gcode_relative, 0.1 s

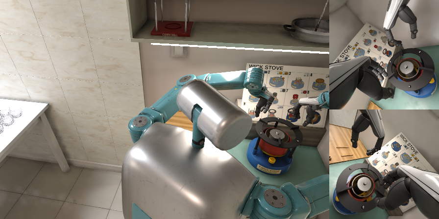R 579 -201 303, -5 -3 -100, 65 76 -6, 35, tips 15 22 124, 24 72 125, 7 72 125. L 525 -50 303, -5 -3 -100, -98 19 4, 35, tips 15 -22 125, 21 -72 126, 3 -72 125. Base. Camera -333 -233 940, 59 52 -62, 65 -76 -2

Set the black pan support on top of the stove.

T1 G91 G1 X-1.2 Y-0.3 Z0.3 A0.0 B0.0 C0.0 S36.1
T2 G91 G1 X-1.3 Y0.3 Z0.3 A0.0 B0.0 C0.0 S35.6
T2 M100 (middle) 1.0 -0.8 0.0
